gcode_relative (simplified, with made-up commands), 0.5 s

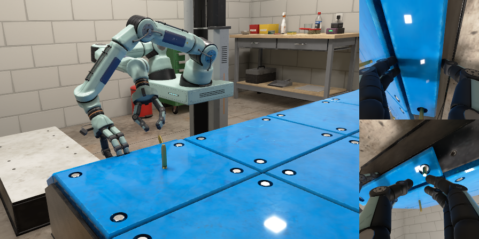R 478 388 93, 16 60 -79, -85 49 20, 28, tips 0 -26 177, 15 25 178, -15 24 178. L 666 432 14, -10 62 -78, -1 -78 -62, 102, tips 0 62 176, 15 -64 179, -15 -61 178. Camera 1140 1493 483, -57 -78 -28, -80 60 -3

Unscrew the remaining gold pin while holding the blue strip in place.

T1 G91 G1 X-9.4 Y3.3 Z-3.9 A-0.9 B2.8 C-1.2 S28.2
T2 G91 G1 X-0.6 Y0.9 Z0.5 A0.0 B0.0 C0.1 S87.4
T2 M100 (middle) 0.0 -1.4 -0.5
